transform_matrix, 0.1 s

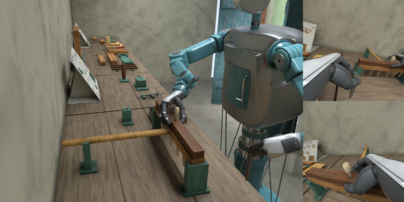R 531 229 152, 1 79 -61, 100 0 2, 37, tips 15 20 124, 21 72 126, 4 72 126. L 390 509 179, 16 -80 -58, -98 -20 0, 4, tips 16 -33 125, 16 -59 125, 7 -45 63. Base. Camera 844 1089 594, -23 -90 -37, -97 25 0
right matrix: -0.012 1.000 0.013 0.531 0.611 -0.003 0.792 0.229 0.792 0.017 -0.611 0.152; gripper: 0.037; thumb: 0.015 0.020 0.124; index: 0.021 0.072 0.126; middle: 0.004 0.072 0.126
left matrix: 0.118 -0.979 0.165 0.390 -0.570 -0.203 -0.796 0.509 0.813 0.000 -0.582 0.179; gripper: 0.004; thumb: 0.016 -0.033 0.125; index: 0.016 -0.059 0.125; middle: 0.007 -0.045 0.063
base: 0.000 0.000 0.000

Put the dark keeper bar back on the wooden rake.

right matrix: -0.010 1.000 0.011 0.531 0.620 -0.003 0.784 0.229 0.784 0.015 -0.620 0.170; gripper: 0.056; thumb: 0.015 0.009 0.124; index: 0.021 0.083 0.126; middle: 0.004 0.083 0.126
left gripper: 0.000; thumb: 0.016 -0.044 0.122; index: 0.018 -0.048 0.122
